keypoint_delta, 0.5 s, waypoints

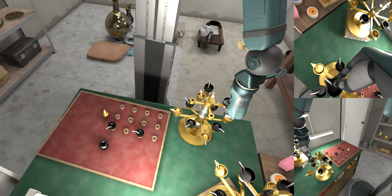R 307 472 357, 10 80 59, -13 60 -79, 0, tips 16 36 125, 17 52 126, 7 44 69. Base. Camera 700, 3 77 64, 100 -3 0

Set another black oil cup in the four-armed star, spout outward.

R500500500501495507499505493t499495499i499510500m500500504 B500500500
